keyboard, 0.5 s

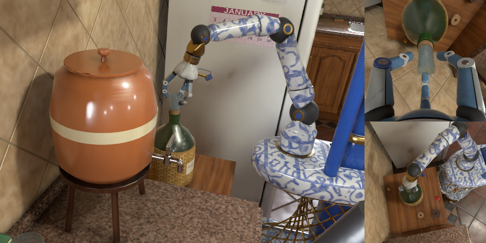R 22 580 1297, -28 96 -4, -40 -16 -90, 55, tips 0 -36 146, 31 18 146, -31 18 146. Base. Camera 959, 4 47 88, 100 -8 0

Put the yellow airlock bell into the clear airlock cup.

> a26 r63 w20 i2 q2 j2
